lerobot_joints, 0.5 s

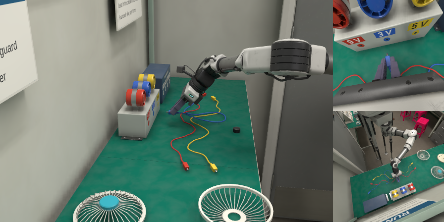R joints -25 104 106 105 122 58 -81, 822 -246 860, 62 -16 -77, -25 -97 0, 12. Torso joints 584. Base. Camera 973 953 1365, -9 -92 -39, -99 10 0
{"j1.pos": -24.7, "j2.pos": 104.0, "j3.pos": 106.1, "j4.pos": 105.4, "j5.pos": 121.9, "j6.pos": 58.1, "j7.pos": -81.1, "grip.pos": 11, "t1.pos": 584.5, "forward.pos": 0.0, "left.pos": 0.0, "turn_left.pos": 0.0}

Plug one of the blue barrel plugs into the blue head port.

{"j1.pos": -22.1, "j2.pos": 102.0, "j3.pos": 106.9, "j4.pos": 101.3, "j5.pos": 122.3, "j6.pos": 56.3, "j7.pos": -78.3, "grip.pos": 0, "t1.pos": 584.8, "forward.pos": 0.0, "left.pos": 0.0, "turn_left.pos": 0.0}
